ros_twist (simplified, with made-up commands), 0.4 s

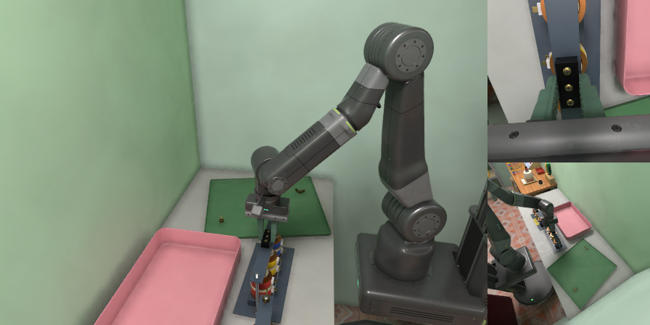R 431 80 161, 0 0 -100, 100 -4 0, 22. Base. Camera 313 818 795, 21 -86 -48, -97 -22 -3

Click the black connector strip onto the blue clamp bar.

twist: {linear: {x: -0.001, y: 0.001, z: -0.024}, angular: {x: -0.01, y: 0.01, z: 0.00}}
gripper: {position: 0.000}
cmd_vel: {linear: {x: 0.000, y: 0.000}, angular: {z: 0.000}}
